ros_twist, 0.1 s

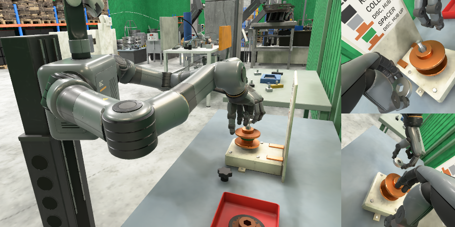R 572 -41 173, 2 1 -100, 54 84 2, 65, tips 17 5 123, 27 87 125, 6 87 125, -13 40 67. L 649 132 133, -1 -1 -100, -75 66 0, 38, tips 16 -17 124, 26 -72 125, 6 -71 124, -13 -42 57. Base. Camera 416 -821 501, -8 94 -34, 100 7 -4

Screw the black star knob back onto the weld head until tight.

right_twist: {linear: {x: -0.084, y: -0.112, z: -0.156}, angular: {x: 0.00, y: -0.04, z: 0.38}}
right_gripper: {position: 0.066}
right_thumb: {thumb_x: 0.000, thumb_y: 0.000, thumb_z: 0.000}
right_index: {index_x: 0.000, index_y: 0.000, index_z: 0.000}
right_middle: {middle_x: 0.000, middle_y: 0.000, middle_z: 0.000}
right_ring: {ring_x: 0.000, ring_y: 0.000, ring_z: 0.000}
left_twist: {linear: {x: -0.011, y: -0.056, z: 0.075}, angular: {x: 0.00, y: 0.00, z: 0.00}}
left_gripper: {position: 0.024}
left_thumb: {thumb_x: 0.000, thumb_y: 0.000, thumb_z: 0.000}
left_index: {index_x: 0.000, index_y: 0.000, index_z: 0.000}
left_middle: {middle_x: 0.000, middle_y: 0.000, middle_z: 0.000}
left_ring: {ring_x: 0.000, ring_y: 0.000, ring_z: 0.000}
cmd_vel: {linear: {x: 0.000, y: 0.000}, angular: {z: 0.00}}
